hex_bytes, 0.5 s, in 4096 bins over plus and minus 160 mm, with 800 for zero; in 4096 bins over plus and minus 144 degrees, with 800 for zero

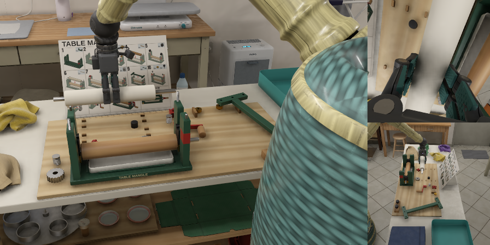R -225 522 1111, 0 100 1, 23 1 -97, 49. Base. Camera 706, 1 49 87, 100 -2 0

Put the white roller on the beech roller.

939CCE524800800800A32800800800
